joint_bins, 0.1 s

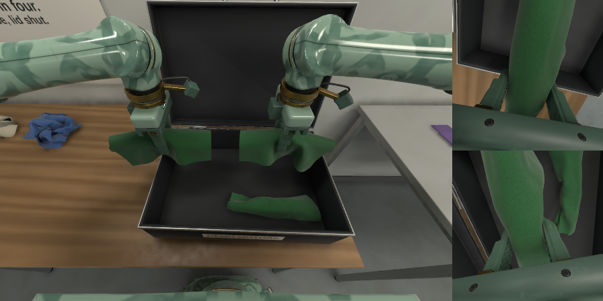R joints 109 37 -94 111 131 -107 18, 453 -134 196, 0 1 -100, -100 0 0, 40. L joints 105 39 -90 112 132 -112 20, 450 153 193, -1 0 -100, -100 -1 1, 49. Torso joints 288. Base. Head 0 52. Camera 163 2 517, 62 0 -78, 0 -100 0

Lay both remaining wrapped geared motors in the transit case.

128 128 128 128 128 128 128 80 128 128 128 128 128 128 128 100 128 128 128 128 128 128
